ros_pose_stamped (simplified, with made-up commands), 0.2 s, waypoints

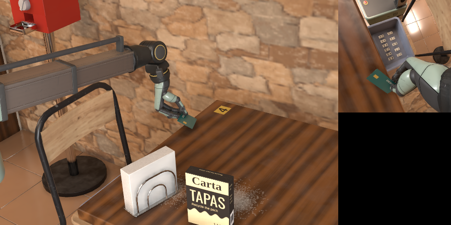R 240 807 30, 65 40 -65, -55 -33 -76, 0, tips 15 39 123, 21 50 125, 4 52 124, -13 48 122. Camera 1129 -409 867, -54 69 -48, 81 58 -7
pose: {position: {x: 0.2400, y: 0.8069, z: 0.0299}, orientation: {x: -0.789, y: 0.447, z: -0.206, w: 0.368}}
gripper: {position: 0.0000}
thumb: {thumb_x: 0.0153, thumb_y: 0.0388, thumb_z: 0.1229}
index: {index_x: 0.0209, index_y: 0.0500, index_z: 0.1247}
middle: {middle_x: 0.0039, middle_y: 0.0524, middle_z: 0.1240}
ring: {ring_x: -0.0125, ring_y: 0.0476, ring_z: 0.1220}

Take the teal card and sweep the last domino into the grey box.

pose: {position: {x: 0.2658, y: 0.7884, z: 0.0639}, orientation: {x: -0.780, y: 0.486, z: -0.191, w: 0.344}}
thumb: {thumb_x: 0.0169, thumb_y: 0.0489, thumb_z: 0.1193}
index: {index_x: 0.0202, index_y: 0.0439, index_z: 0.1219}
middle: {middle_x: 0.0040, middle_y: 0.0495, middle_z: 0.1231}
ring: {ring_x: -0.0125, ring_y: 0.0475, ring_z: 0.1220}
